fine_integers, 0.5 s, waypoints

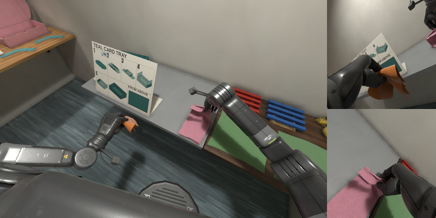R 521 -93 881, -9 1 -100, 99 -9 -10, 0, tips 19 44 123, 21 61 127, 3 56 125, -12 51 122, -27 53 109. L 347 278 902, 70 -8 -71, -70 7 -71, 4, tips 14 -35 125, 21 -54 127, 3 -54 127, -13 -48 122, -28 -49 110. Base. Head 14 52. Camera 68 20 1432, 59 15 -80, 24 -97 0
52108,-9280,88141,-22692,-20691,1009,0,1865,4395,12274,2138,6123,12686,333,5553,12487,-1247,5086,12157,-2712,5261,10948,34687,27770,90233,-16774,18680,-7768,385,1443,-3532,12516,2105,-5397,12666,252,-5438,12691,-1259,-4818,12173,-2770,-4873,10957,0,0,0,2453,9089

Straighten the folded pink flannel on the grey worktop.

49676,-8487,89304,-23780,-21221,-574,0,2001,7291,10663,1920,3720,11721,430,4750,12086,-1247,5125,12158,-2717,5254,10949,34670,27774,90244,-16788,18675,-7764,0,1972,-7364,10633,1932,-3050,11572,464,-4098,12005,-1295,-4748,12143,-2775,-4867,10956,5,-5,0,2456,9088
